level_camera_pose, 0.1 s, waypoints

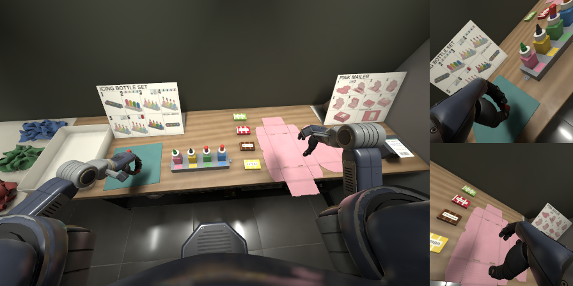R 370 493 334, 0 100 0, 18 0 98, 68, tips 15 5 124, 24 88 125, 7 88 125, -10 41 66, -22 39 59. L -352 593 271, 0 100 0, -21 0 -98, 10, tips 16 -33 125, 23 -59 125, 7 -58 125, -10 -40 61, -21 -39 55. Base. Camera 710, 0 82 57, 100 0 0
R592623334500600500518500598068t500500500i500500500m500500500r500500500l500500500 L412648318500600500479500402010t500500500i500500500m500500500r500500500l500500500 B500500500

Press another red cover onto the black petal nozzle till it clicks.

Rt501500499r500500499 L427640323500600500480500402000t500490497i499503499m500505498r500499497l500499497
